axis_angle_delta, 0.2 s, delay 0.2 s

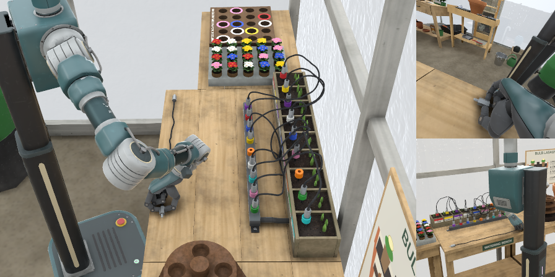R 200 -371 -4, -14 -34 -93, -91 41 -1, 1, tips 18 36 105, 20 60 106, 6 44 65, -10 41 58, -21 40 52. Base. Camera -40 -1353 1192, 28 69 -67, 92 -40 -3

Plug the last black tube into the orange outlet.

position: 0.6 1.4 4.7; gripper: 0.0; thumb: 0.1 0.7 -0.4; index: 0.0 -0.7 -0.3; middle: 0.0 0.2 -0.4; ring: 0.0 0.1 -0.2; little: 0.0 0.2 -0.2
base: 0.0 0.0 0.0
